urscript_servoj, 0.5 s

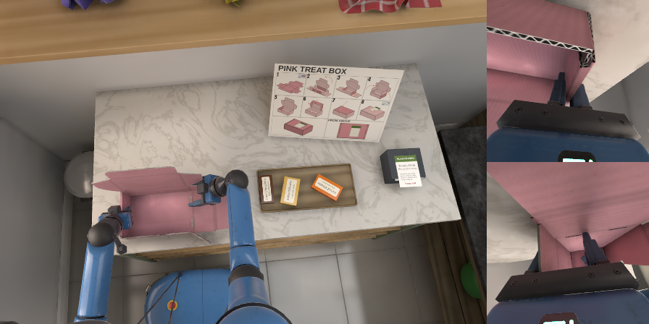R joints -3 9 73 46 -83 -95, 477 -38 21, -1 72 -70, -100 -2 0, 55. L joints -5 -17 111 -3 -66 8, 428 196 43, 47 1 -88, -4 100 -1, 14. Torso joints 787. Base. Camera 178 -208 1292, 31 -1 -95, -5 -100 0
servoj([-0.0441, 0.1564, 1.2669, 0.8088, -1.4501, -1.6610]) # right
rq_move(105) # right
servoj([-0.0888, -0.3045, 1.9446, -0.0587, -1.1529, 0.1427]) # left
rq_move(217) # left
set_torso([0.787])
set_base([0.000, 0.000, 0.0000])

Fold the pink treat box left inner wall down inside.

servoj([-0.0536, 0.1558, 1.2395, 0.7929, -1.4148, -1.6816]) # right
servoj([-0.0903, -0.2916, 1.8968, -0.0687, -1.1202, 0.1461]) # left
rq_move(179) # left
set_torso([0.786])
set_base([0.000, 0.000, -0.0002])
